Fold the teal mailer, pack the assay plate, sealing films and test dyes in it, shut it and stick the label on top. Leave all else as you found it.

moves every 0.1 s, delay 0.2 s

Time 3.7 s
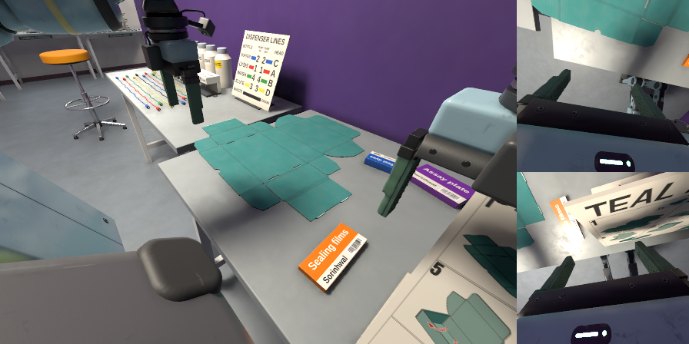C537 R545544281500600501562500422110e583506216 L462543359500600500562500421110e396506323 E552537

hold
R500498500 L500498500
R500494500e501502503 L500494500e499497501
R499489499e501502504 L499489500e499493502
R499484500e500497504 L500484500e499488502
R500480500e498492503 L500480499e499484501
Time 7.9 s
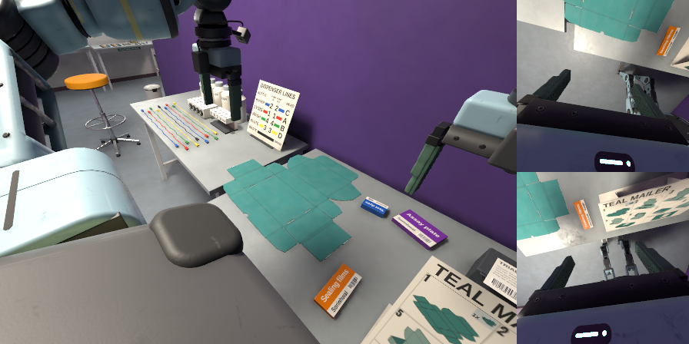C537 R561548294500600501562501421110e591527230 L478547372500600500562500421110e413508334 E552537

B504521499
B504523499
B504525499
B504527499
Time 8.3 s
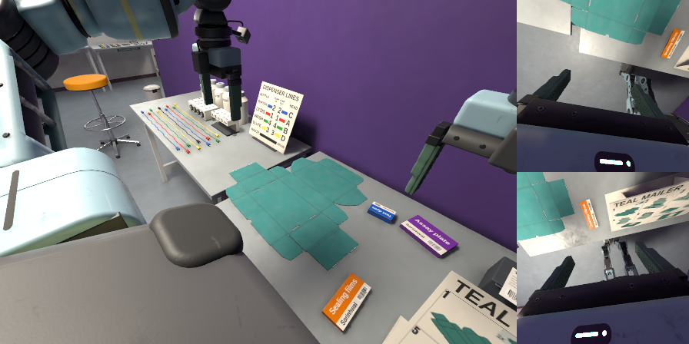C537 R561548294500600501562501421110e591527230 L478547372500600500562500421110e413508334 E552537

B505529499
B506531499
B506532499
B506533499
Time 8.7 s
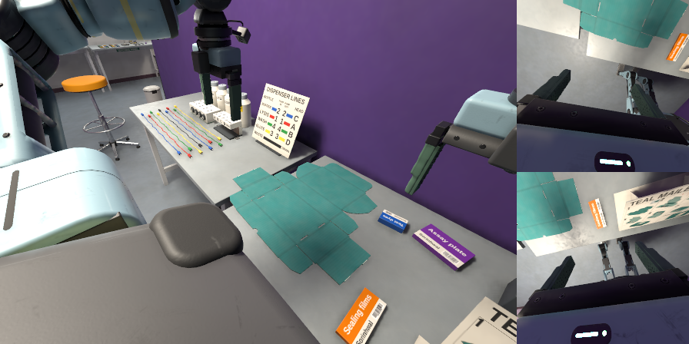C537 R561548294500600501562501421110e591527229 L478547372500600500562500421110e414508334 E552537

B506535498
B506536498
B506537499
B506538499
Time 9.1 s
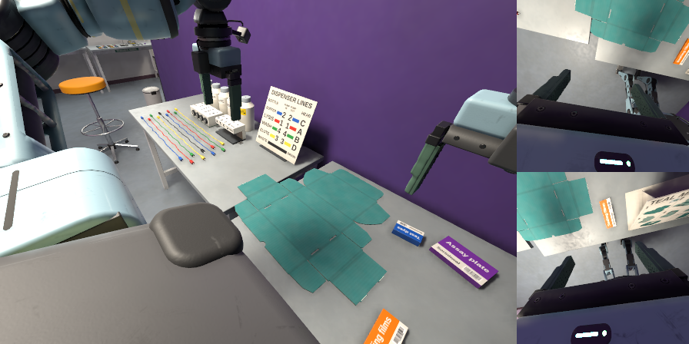C537 R561548294500600501562501421110e591527229 L478547372500600500562500421110e414508333 E552537

B507539499
B507539498
L500500500 B507539498
B507539499
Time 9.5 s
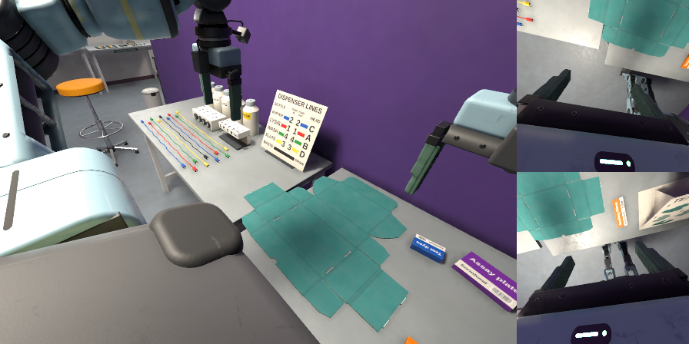C537 R561548294500600501562501421110e591527229 L478547372500600500562500421110e414508333 E552537

B507540499
B507540498
B506539498
B506538499
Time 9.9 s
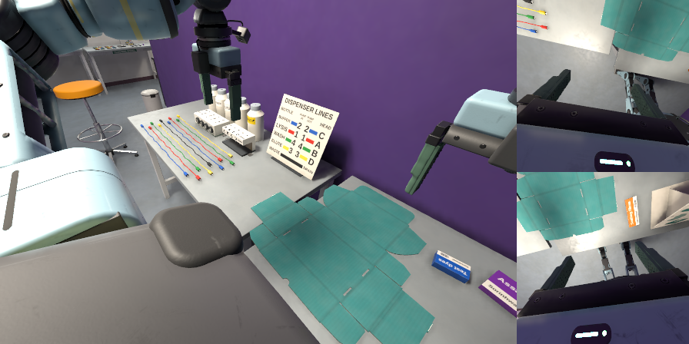C537 R561548294500600501562501421110e591527229 L478547372500600500562500421110e414508333 E552537

B507537499
B507536499
B506535499
B506535499
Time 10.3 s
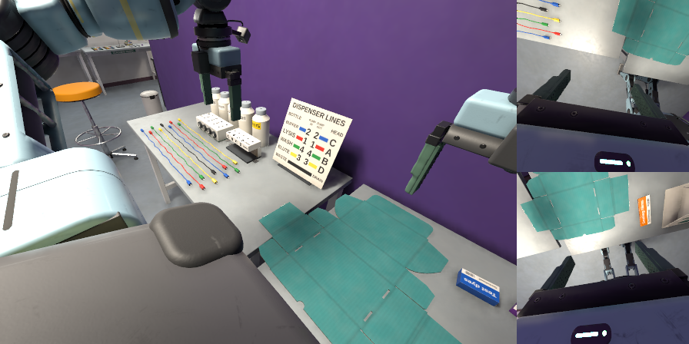C537 R561548294500600501562500421110e590527231 L478547372500600500562500421110e413508335 E552537

B505533498
B505531498
B505529499
B505528499
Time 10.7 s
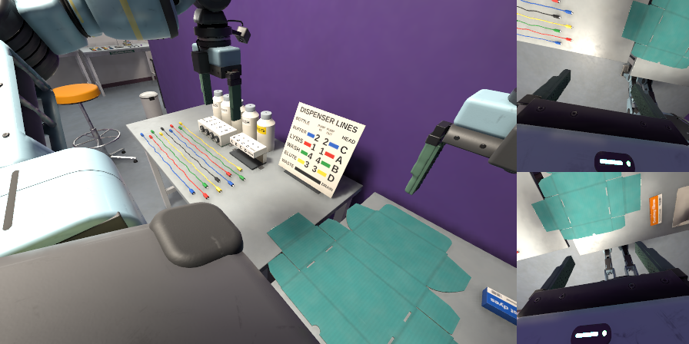C537 R561548294500600501562500421110e591527229 L478547372500600500562500421110e414508333 E552537

B505526499
B504524499
B503521500
B503519500
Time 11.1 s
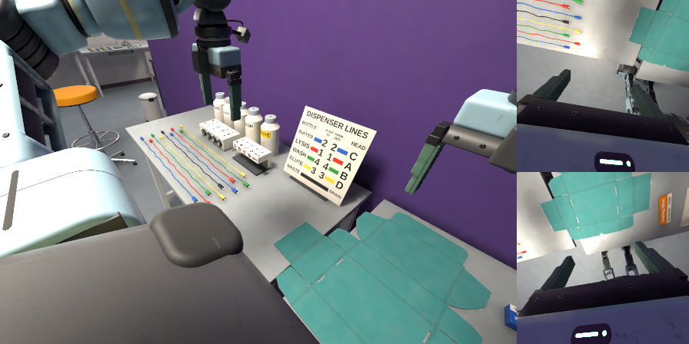C537 R561548294500600501562500421110e591527229 L478547372500600500562500421110e414508333 E552537

B503517499
B503514499
B502511500
B502509500
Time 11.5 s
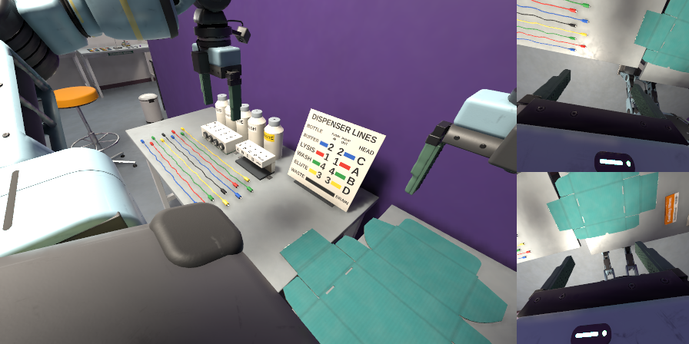C537 R561548294500600501562500421110e591527230 L478547372500600500562500421110e413508334 E552537

B501507499
B500504500
hold
hold
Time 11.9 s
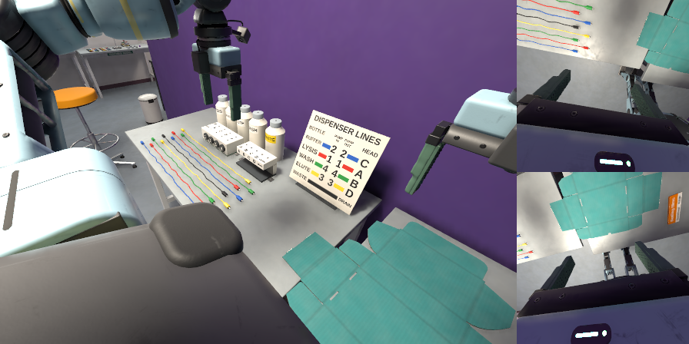C537 R561548294500600501562500421110e590527230 L478547372500600500562500421110e413508334 E552537

hold
hold
hold
hold
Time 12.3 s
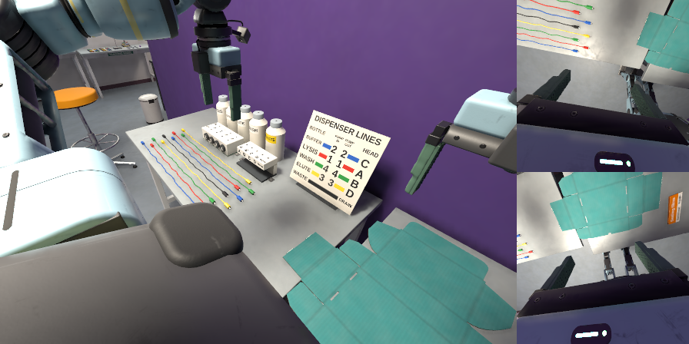C537 R561548294500600501562501421110e590527231 L478547372500600500562500421110e413508335 E552537

hold
hold
E491503
E467512
E433525
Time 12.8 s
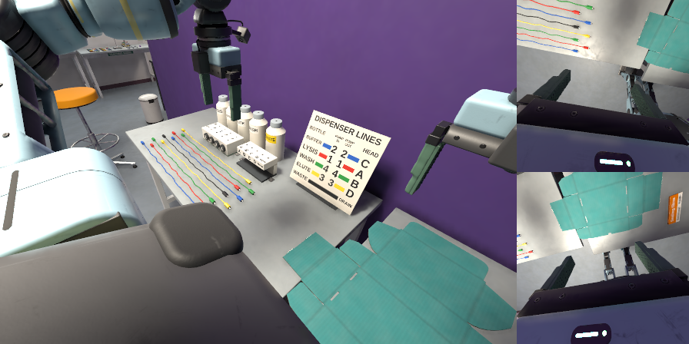C537 R561548294500600501562500422110e590527231 L478547372500600500562500421110e413508335 E552537

E401537
E379545
E371547
E379544
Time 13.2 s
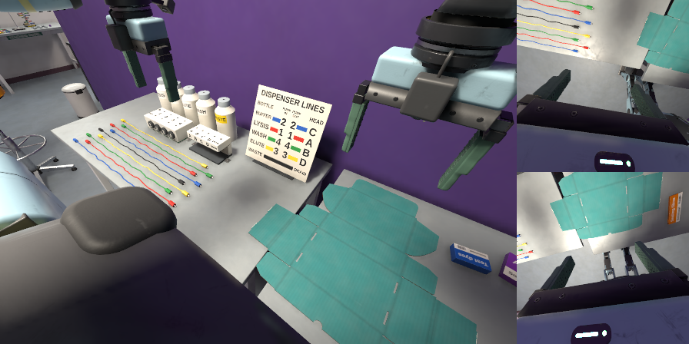C544 R540546310500600501582500443110e586525258 L437545361500600500582500443110e386506306 E535544

E403536
E438523
hold
hold
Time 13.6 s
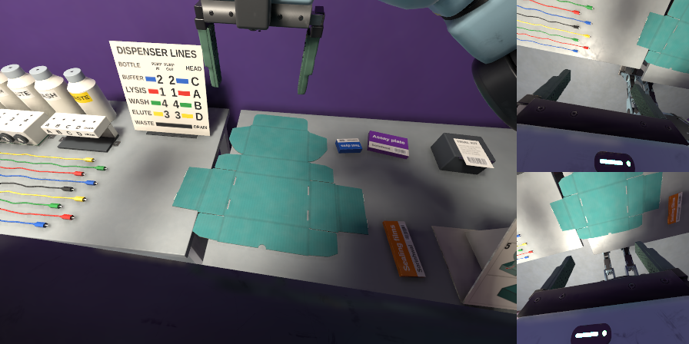C554 R496543322500600500599500489110e562521299 L382541318500600500599500489110e363502245 E506554

hold
hold
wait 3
L500501500
L500502498499501499500
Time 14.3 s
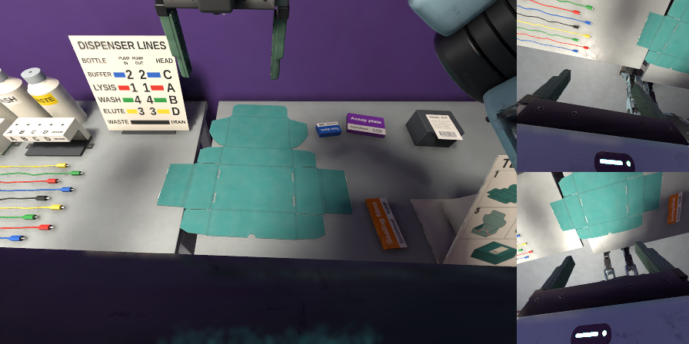C556 R490542322500600500600500496110e557521304 L377541310500600500600500496110e363502236 E502556

L501505496499503497500
L502509494498504494500
L503512491497506492500e493513496
L504514490497508491500e492517496
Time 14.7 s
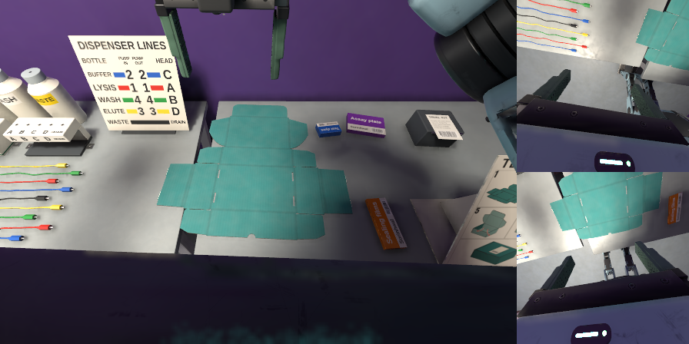C556 R490542322500600500600500496110e557521304 L377542309503600499600497493110e362503235 E502556

L507516488497510489500e491521496
L509519487497512486500e491524497
L512520487497514484500
L516522487497515483500
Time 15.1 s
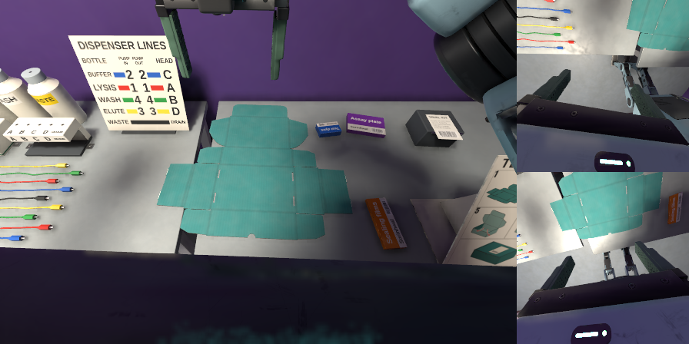C556 R490542322500600500600500496110e557521304 L379549304518598493596481480110e358511234 E502556

L519522489498516482500e492535504
L520523492499516481500
L520525496499513482500e496539510
L520528503499509484500e497542514
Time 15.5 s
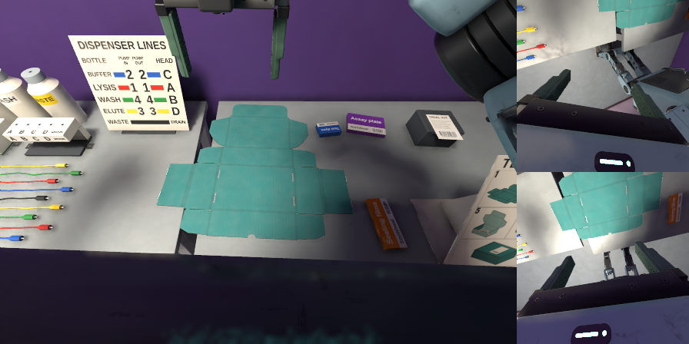C556 R490542322500600500600500496110e557521303 L386558299540590483581456460110e354525234 E502556

Re500499500 L522530510498506485500e502544518
L525532516497504487500e505543522
L530531522497503490500e510541529
L535533525495501493500e514539533
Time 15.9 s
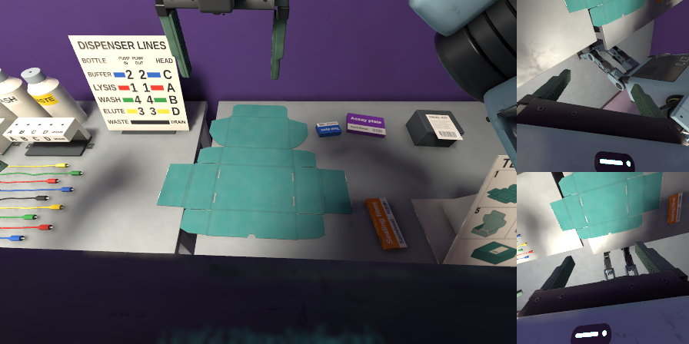C556 R490542322500600501600500496110e557520303 L397573302560576474560436452110e354548242 E502556

L538533529494498496500e518533536
L540535534493495501500e521528539
L541534538493493506500e524520541
L541535539493491510500e526515542
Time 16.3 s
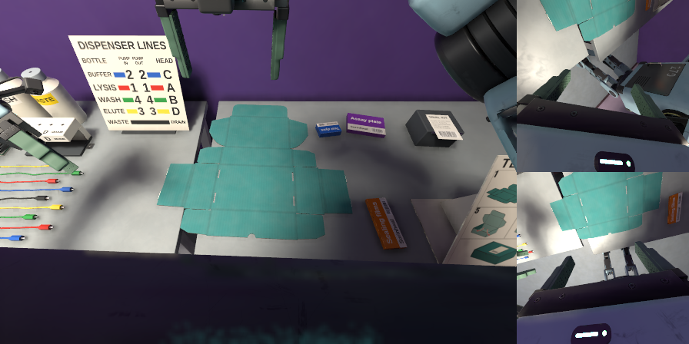C556 R490542322500600501600500496110e557521304 L411586313565569469556428458110e360561254 E502556

L540532538493490513500e528509541
L540529537495490515500e530504540
L539524536498490516500e531498538
L537521533499491517500e531494535
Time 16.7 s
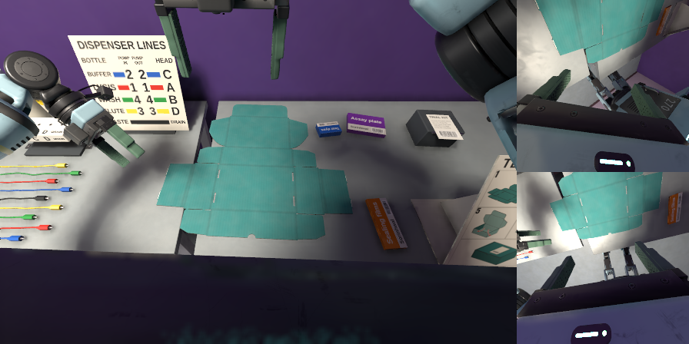C556 R490542322500600500600500496110e557521303 L429600329558575468571435474110e371568272 E502556

L533518531501492517500e532490533
L530514530504493517500e531487530
L526509529506493517500e530485527
L522506527506493516500e528485523
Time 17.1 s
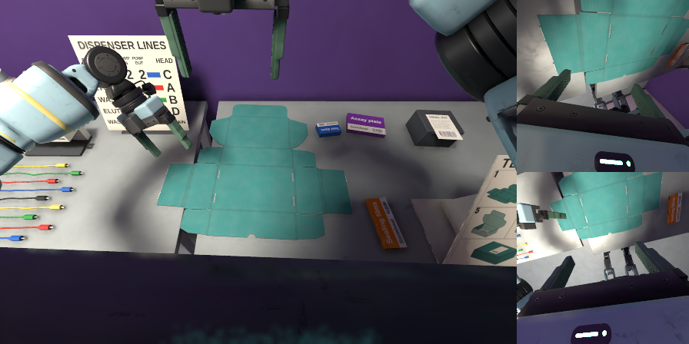C556 R490542322500600501600500496110e557521304 L445609344541587473588455484110e386566289 E502556

L519502526507494514500e526483520
L516500524508495513500e524484516
L512498521508495512500e521485513
L509496519508496510500e518486510
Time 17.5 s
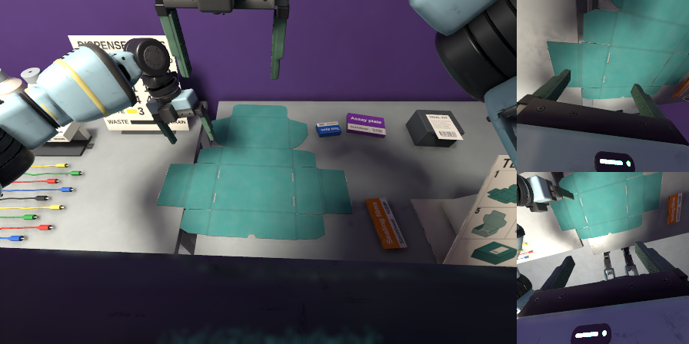C556 R490542322500600500600500496110e557521303 L455611356521597485597478490110e399559300 E502556

L507496516507497508500e515488508
L506496513506498506500e512490506
L504497509504498505500
L502497506503499503500
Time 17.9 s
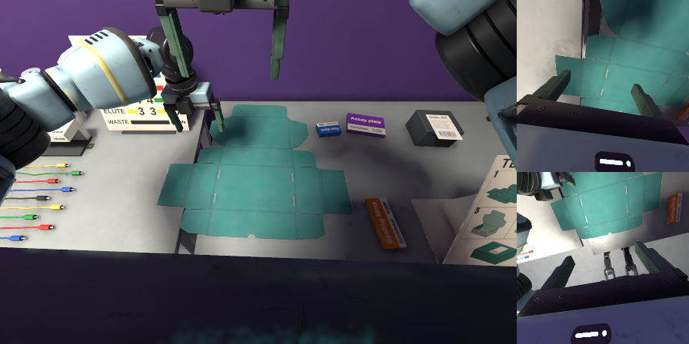C556 R490542322500600501600500496110e557521303 L459610364507600496600493494110e407553305 E502556

hold
hold
R509518509e514501501 L500515500
R520535517e529502501 L501529500
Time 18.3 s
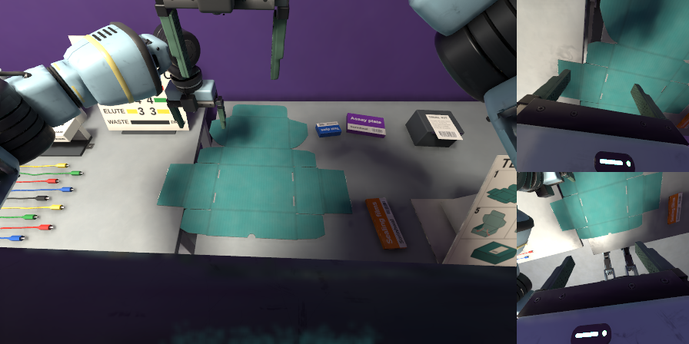C556 R490542322500600500600500496110e557521304 L460609366503600500600497495110e410551306 E502556

R525542521e532502500 L502536500
R524541521500500501500e528507500 L502531501
R523541520e525517501 L499519500
R522541519500500501500 L499506500
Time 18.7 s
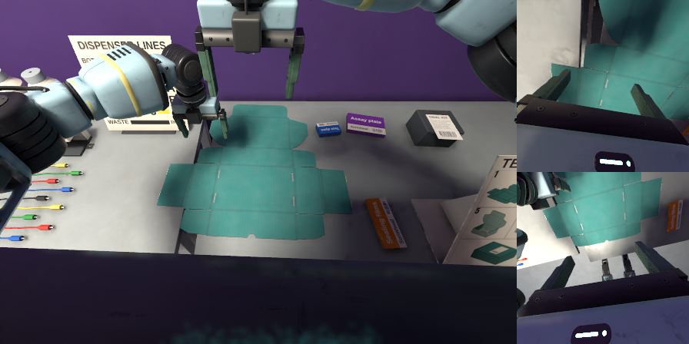C556 R498557329500600501600500496110e566521304 L460621366504600500600496495110e411556305 E502556

R522541520500501501500
R523541520
R523541520
R523541520
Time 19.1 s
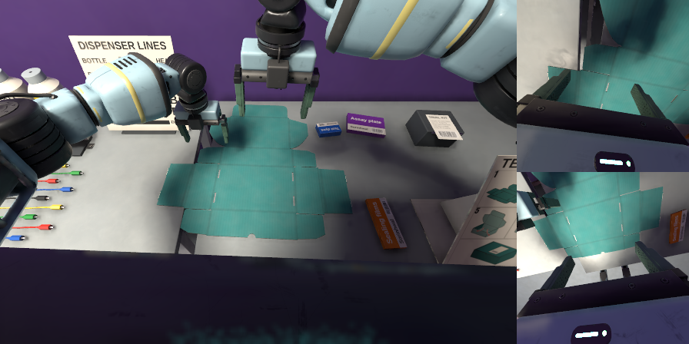C556 R508575338498600500600502496110e576530304 L460624366504600500600496495110e412558305 E502556

R523541520500500501500
R522541520
R523541521
R522541520
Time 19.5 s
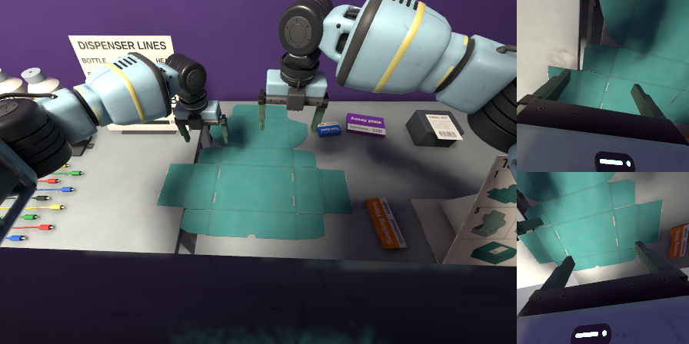C556 R519593347498600500600502496110e582541304 L460624366504600500600496495110e412558305 E502556

R522541520501501501500
R523541520
R523541521
R521538519
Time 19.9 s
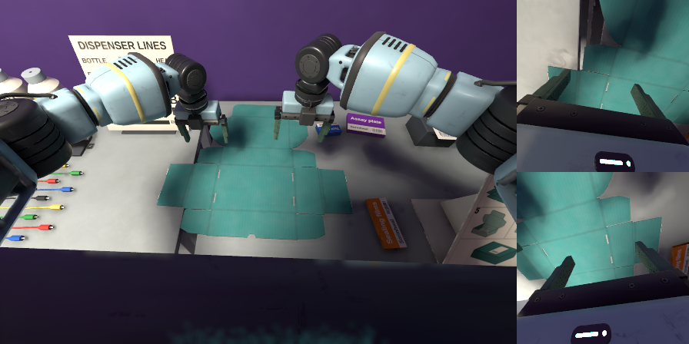C556 R528611356497600500600503495110e585551302 L460624366504600500600496495110e412558305 E502556

R513523511
R504507503
hold
L500500499
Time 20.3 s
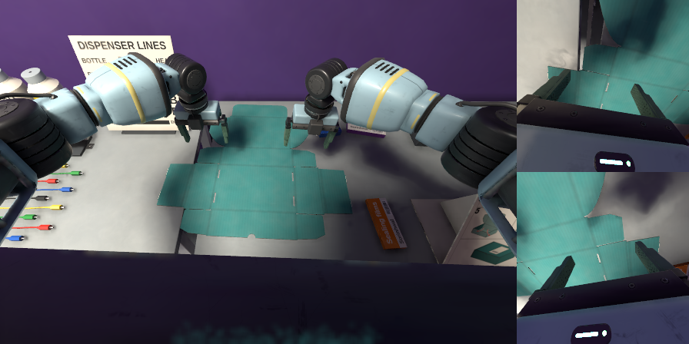C556 R536624362497600500600503495110e584558301 L460624366504600500600496495110e412558305 E502556

hold
R500503501 L500503500
R503520502500500502500 L499519500500500497500
R506537503501499503500e498516497 L498536500499500494500
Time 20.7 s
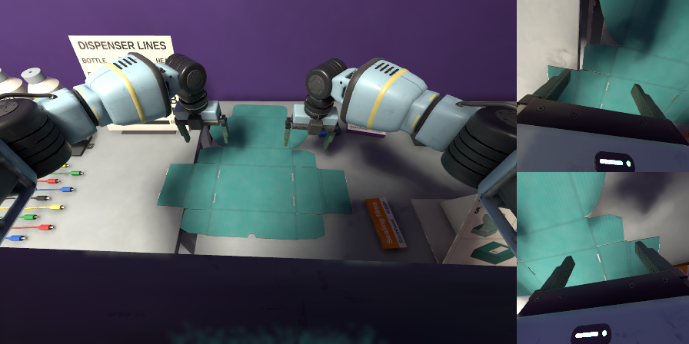C556 R536625362497600500600503495110e583559301 L460625366504600500600496495110e412558305 E502556

R506541503501499502500 L497539500499499495500
R503532503501500502500 L499529501500500497500
R502524500 L499521500
R501517500 L500516499
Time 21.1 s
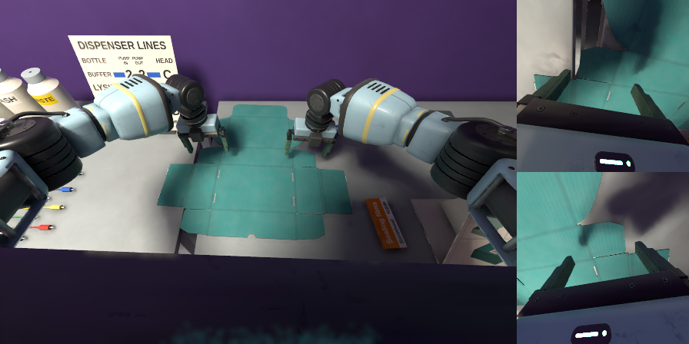C556 R538639363494600501600506496110e582564300 L459638366510599499599490496110e413565303 E502556

R500512500 L500512500
R499510500 L500510500
R500508500 L500506500
hold
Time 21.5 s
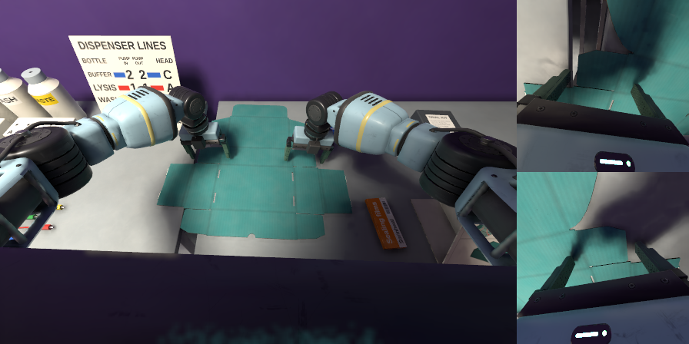C556 R538645364493600501600507496110e580569300 L459645366510599499599489495110e415569303 E502556

hold
R497506500 L504503501
R494505500 L508503500
R491505500 L513503499
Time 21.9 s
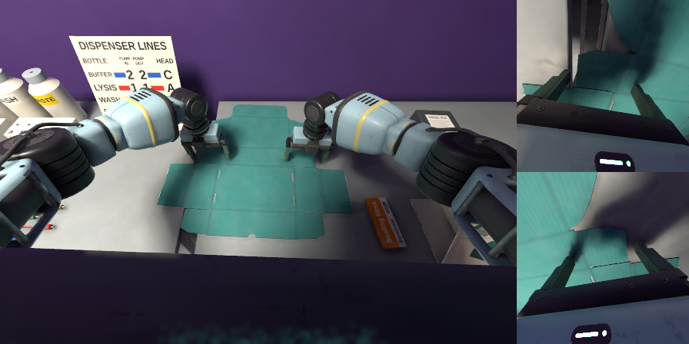C555 R538646364495600501600505495110e578569300 L459645366510600499599490495110e416569303 E502556

R487504500 L515504499
R484503500
R485502500501499504500 L502501501500500499500
R486500500501499501500 L500497501501500504500e504493503
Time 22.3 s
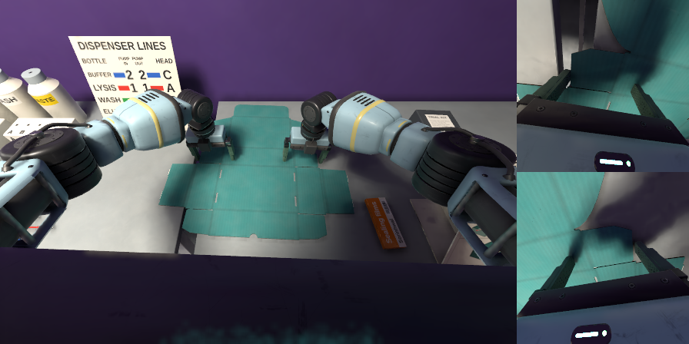C556 R536646364497600501600503495110e576569300 L463647365509600499599491495110e418570304 E502556

R488497500500499497500 L503495500501500509500e511490506
R491495500500499495500 L507492500501500510500
R492493499500500495500 L508492499500500508500
R490489499 L510488499
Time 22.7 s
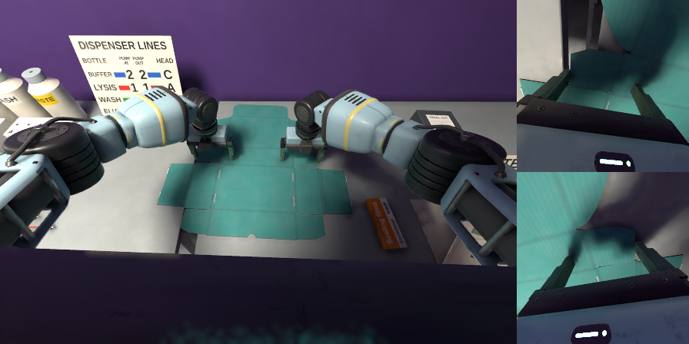C556 R535645364503600501600497496110e574568301 L462646365499600500600501496110e420568305 E502556

R489486500500499503500 L511486499500501497500
R486483500500499507500 L513483499500501493500
R484481500500499510500e512491501 L515482499500501491500
R482481500500499511500 L517482499499501489500
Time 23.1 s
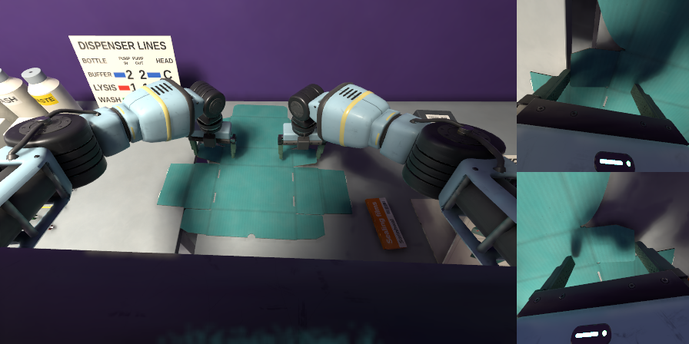C556 R534640364506600501600494495110e571566302 L463640366494600500600506496110e423565306 E502556

R480482500500499511500 L518483499499500489500
R479483500500500511500 L518484499499500489500
R483483501501500511486 L516484500500500489485
R483485500501500514500 L517486499500500486500
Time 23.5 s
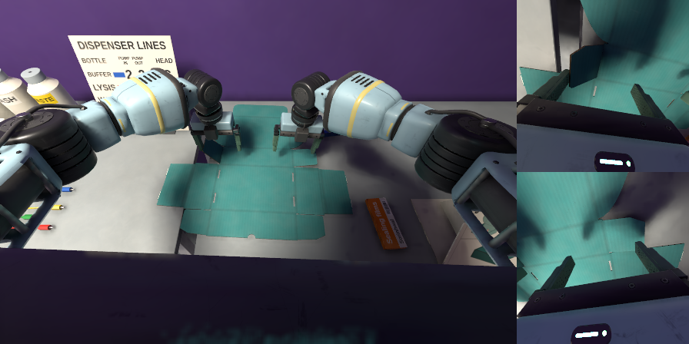C556 R527632364493600501600507496110e575562302 L470632365508600499600492495110e419563306 E502556

R483490500500500517466 L518490498499500483467
R483496500500500519500 L517497499498500482500
R484501500501500519483 L515503500499500482484e494511494
R487509500501500518500 L512509500499500482500e494515493
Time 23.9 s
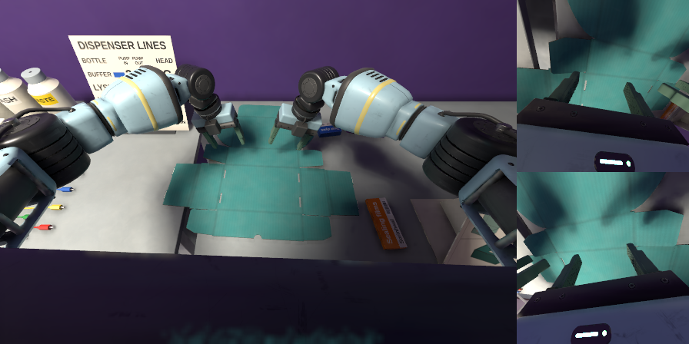C556 R519626364471596502596529496076e579563301 L477627365530596498595470496075e416564305 E502556

R491514501501500517500 L508514500499500483500
R496520500500500514500 L503521499499500487500
R500520501501500509500 L501520500500500491500
R501522500500500504500 L500521500
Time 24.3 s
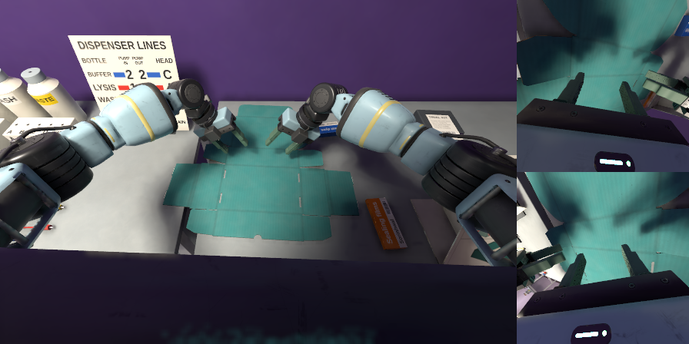C556 R515631364447585503585553497065e583571297 L482632364553585497585447496065e414571302 E502556

R501520500500500502500 L499520500500500499500
R500512500 L499512500
R501503499500500499509 L499503500500500501510
R504491499500500493500e504486505 L495491500500500507500
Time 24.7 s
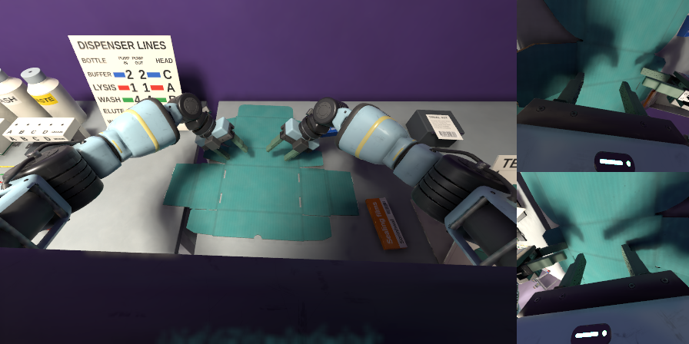C556 R515639364441581504581559497065e581578295 L482640364558582497581442496064e416577300 E502556

R509482500499500487519e506477509 L488484500501499513511
R512482501499500485500 L488482501501500515500
R513492499499500484510 L487492500500500516511
R514496500500500485500 L487495501501500515500
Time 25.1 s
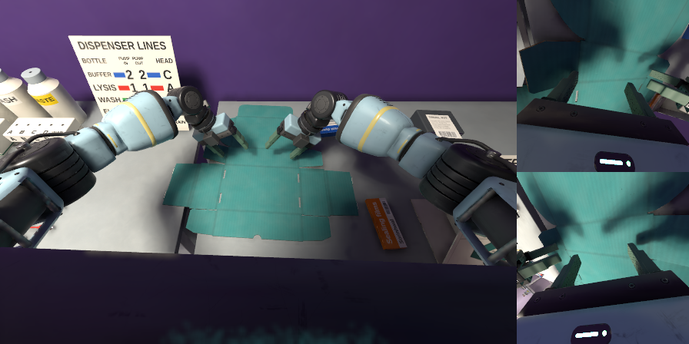C556 R518634364452588503588548497085e582573297 L479635365547588498588453496084e414573301 E502556

R514498496500500485515 L486497497501500514514
R512501479499500488500 L486501481500500511500e484491498
R511503462499500491500 L485503463500500508500
R512505452499500492500 L484504454500500507500
